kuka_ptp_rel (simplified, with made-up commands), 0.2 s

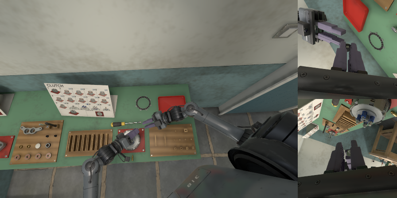R joints -21 24 -9 97 -48 -5 -33, 333 -118 983, 40 76 -51, -87 14 -47, 18. L joints 0 15 -28 83 -57 -6 55, 338 -46 995, 7 -90 -43, 47 41 -78, 10. Torso joints 696. Base. Head -39 69. Camera 203 -36 1803, 28 -23 -93, -64 -77 0

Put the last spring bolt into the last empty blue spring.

R: PTP_REL {A1 -5.74, A2 0.07, A3 3.28, A4 5.67, A5 2.78, A6 -5.01, A7 5.07}
R: GRIP(57.8)
L: PTP_REL {A1 -6.10, A2 2.95, A3 4.03, A4 8.26, A5 2.49, A6 -4.18, A7 5.96}
L: GRIP(0.0)
